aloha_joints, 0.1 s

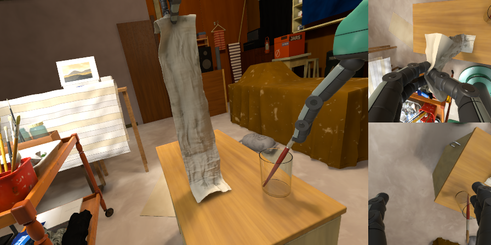R joints -18 14 14 17 -22 23 -96, 680 -195 261, 0 0 -100, -24 97 0, 126, tips 0 -75 146, 12 74 147, -12 74 147. L joints 40 9 -28 4 -153 -37 -94, 663 190 507, 10 38 -92, -22 -89 -39, 0, tips 0 6 145, 12 -6 147, -12 -7 146. Camera 417 -241 374, 43 85 -30, 85 -50 -18
[0.692, 0.159, -0.483, 0.070, -2.677, -0.644, -1.648, 0.00, 0.000, 0.006, 0.145, 0.012, -0.006, 0.147, -0.012, -0.007, 0.146, -0.315, 0.240, 0.244, 0.302, -0.392, 0.394, -1.683, 1.00, 0.000, -0.075, 0.146, 0.012, 0.074, 0.147, -0.012, 0.074, 0.147]

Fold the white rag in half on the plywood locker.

[0.734, 0.148, -0.499, 0.100, -2.635, -0.607, -1.712, 0.00, 0.000, -0.010, 0.137, 0.012, 0.007, 0.141, -0.012, 0.003, 0.141, -0.315, 0.240, 0.244, 0.302, -0.392, 0.394, -1.683, 1.00, 0.000, -0.075, 0.146, 0.012, 0.074, 0.147, -0.012, 0.074, 0.147]
